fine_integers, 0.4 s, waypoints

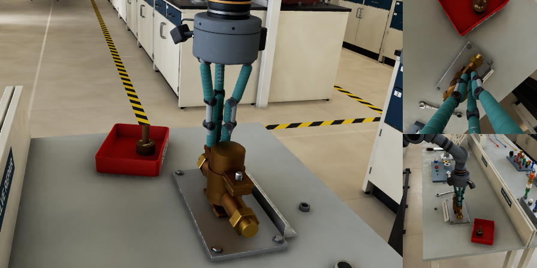R 620 74 108, 0 0 -100, -17 -99 0, 12. Camera 837 646 396, -28 -86 -42, -96 29 6
61999,7392,10835,31284,-2663,56,1196

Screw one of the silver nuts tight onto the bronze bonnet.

62014,7405,10972,30761,6281,-51,1204
